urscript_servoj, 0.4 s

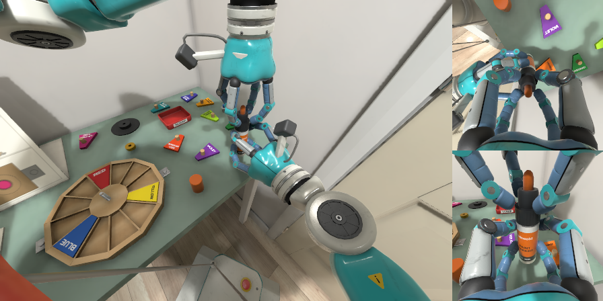R joints -4 -4 -37 92 -120 19 -112, 385 92 874, 60 79 -12, 52 -50 -69, 37, tips 0 -25 122, 25 0 122, 0 25 122, -25 0 122. L joints 54 29 -55 107 -117 103 158, 388 96 934, 0 -2 -100, 16 99 -2, 32, tips 0 23 123, 22 0 123, 0 -22 123, -22 0 123. Torso joints 517. Base. Head 23 49. Camera 148 30 1108, 61 26 -75, 39 -92 0
servoj([-0.0724, -0.0701, -0.6386, 1.6082, -2.0986, 0.3323, -1.9617]) # right
rq_move(181) # right
set_thumb([0.000, -0.025, 0.122]) # right
set_index([0.025, 0.000, 0.122]) # right
set_middle([0.000, 0.025, 0.122]) # right
set_ring([-0.025, 0.000, 0.122]) # right
servoj([0.9433, 0.5082, -0.9685, 1.8652, -2.0379, 1.7955, 2.7500]) # left
rq_move(191) # left
set_thumb([0.000, 0.023, 0.123]) # left
set_index([0.022, 0.000, 0.123]) # left
set_middle([0.000, -0.022, 0.123]) # left
set_ring([-0.022, 0.000, 0.123]) # left
set_torso([0.517])
set_base([0.000, 0.000, 0.0000])
set_head([0.4000, 0.8502])

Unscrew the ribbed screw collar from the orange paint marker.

servoj([-0.0728, -0.0705, -0.6385, 1.6092, -2.0989, 0.3327, -1.9615]) # right
rq_move(211) # right
set_thumb([0.000, -0.004, 0.112]) # right
set_index([-0.007, 0.003, 0.103]) # right
set_middle([0.003, -0.008, 0.102]) # right
set_ring([0.006, 0.004, 0.103]) # right
servoj([0.9991, 0.5467, -1.0391, 1.8664, -1.9845, 1.7285, 2.2626]) # left
rq_move(187) # left
set_thumb([0.000, 0.024, 0.123]) # left
set_index([0.024, 0.000, 0.123]) # left
set_middle([0.000, -0.023, 0.123]) # left
set_ring([-0.024, 0.000, 0.123]) # left
set_base([0.000, 0.000, 0.0002])
